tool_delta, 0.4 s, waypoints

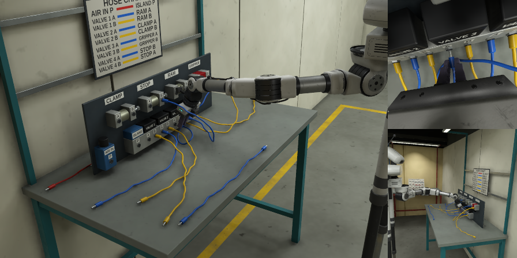R -84 707 1640, -35 90 25, 57 0 82, 12. Base. Camera 769, -2 41 91, 100 4 0

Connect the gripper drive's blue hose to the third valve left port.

R504498500501501500488 B500500500
